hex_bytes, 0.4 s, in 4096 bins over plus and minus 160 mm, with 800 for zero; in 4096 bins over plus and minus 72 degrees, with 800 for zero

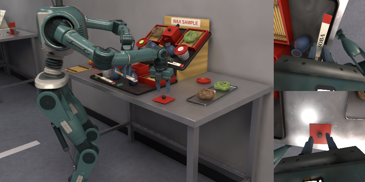R 118 544 1553, 10 98 18, 88 -1 -47, 42. L -77 521 1763, -5 100 7, -79 0 -61, 19. Base. Camera 606, -1 33 94, 100 3 0

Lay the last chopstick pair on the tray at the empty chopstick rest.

8008008008008008009E88E782F95B8057FA7C1E19800800800
